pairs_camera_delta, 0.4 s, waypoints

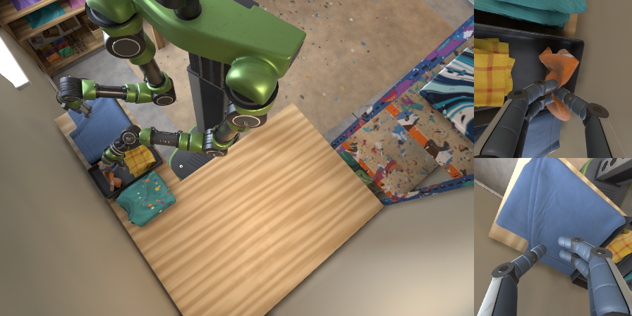R -695 -206 1300, -2 31 95, 97 23 -6, 18, tips 0 -18 145, 12 17 146, -12 17 146. L -566 48 1296, -40 51 76, -69 38 -61, 0, tips 0 10 144, 12 -2 146, -12 -1 146. Base. Camera 1399, 7 -30 -95

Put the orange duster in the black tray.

R: grip=-1 thumb thumb_x=+0 thumb_y=+0 thumb_z=+0 index index_x=+0 index_y=+0 index_z=+0 middle middle_x=+0 middle_y=+0 middle_z=+0 | L: position x=+32 y=-16 z=+33 rotation rx=-4.3 ry=-5.6 rz=+1.4 grip=+1 thumb thumb_x=+0 thumb_y=-24 thumb_z=-13 index index_x=+0 index_y=+18 index_z=-10 middle middle_x=+0 middle_y=+19 middle_z=-11 | base forward=+0 left=+0 turn_left=+0.0
